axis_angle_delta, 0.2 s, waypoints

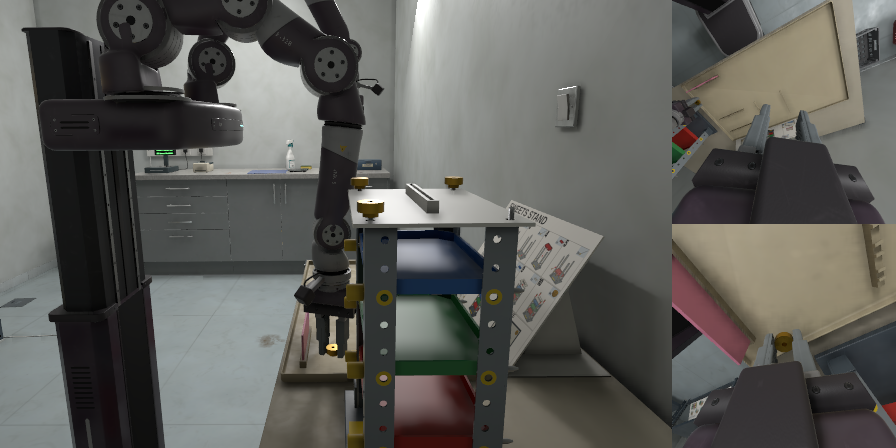R 351 -155 50, 0 0 -100, 94 -34 0, 26. L 386 301 420, 0 0 -100, 57 82 0, 39. Base. Camera 368 -927 444, -1 98 -20, 100 1 -1

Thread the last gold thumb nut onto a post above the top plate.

right position: 0.0 1.8 11.6; rotation: 0.15 -0.44 0.88 0.3; gripper: 0.0
left position: 0.0 0.0 0.0; rotation: -0.35 -0.93 -0.04 0.2
base: 0.0 -0.1 0.0
